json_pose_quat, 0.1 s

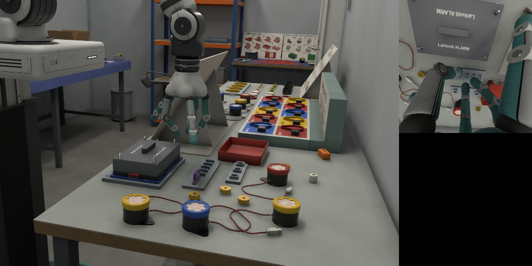R 495 -6 904, 0 0 -100, 72 69 0, 23, tips 0 -21 146, 112 -36 130, 11 15 146, -11 15 146, -108 -35 133. Base. Camera 761 -900 1168, -24 93 -28, 97 26 4
{"arm": {"position": [0.495, -0.006, 0.904], "rotation": [0.001, 0.392, 0.920, 0.002], "gripper": 0.023, "thumb": [0.000, -0.021, 0.146], "index": [0.112, -0.036, 0.130], "middle": [0.011, 0.015, 0.146], "ring": [-0.011, 0.015, 0.146], "little": [-0.108, -0.035, 0.133]}, "base": [0.000, 0.000, 0.000]}

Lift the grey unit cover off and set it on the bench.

{"arm": {"position": [0.486, -0.010, 0.904], "rotation": [0.001, 0.439, 0.899, 0.001], "gripper": 0.021, "thumb": [0.000, -0.019, 0.146], "index": [0.112, -0.037, 0.130], "middle": [0.010, 0.014, 0.146], "ring": [-0.010, 0.014, 0.146], "little": [-0.113, -0.037, 0.130]}}
